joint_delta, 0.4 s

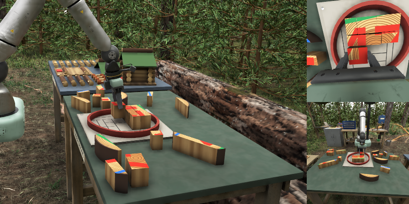R joints -9 28 -5 117 4 26 1, 527 34 89, 17 0 -99, 0 -100 0, 56. Torso joints 531. Base. Camera 170 -1289 497, 35 89 -28, 93 -36 4

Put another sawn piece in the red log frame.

R503525504498503475498490
